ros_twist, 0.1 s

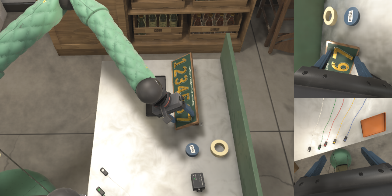R 635 -200 179, 0 0 -100, 0 -100 0, 110. L 904 243 60, 57 4 -82, -82 -6 -57, 72. Camera 852 -358 1071, -7 55 -83, 100 8 -3

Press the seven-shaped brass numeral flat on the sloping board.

right_twist: {linear: {x: 0.000, y: 0.000, z: 0.000}, angular: {x: 0.00, y: 0.00, z: 0.00}}
right_gripper: {position: 0.110}
left_twist: {linear: {x: 0.004, y: -0.007, z: 0.031}, angular: {x: 0.00, y: 0.00, z: 0.00}}
left_gripper: {position: 0.072}
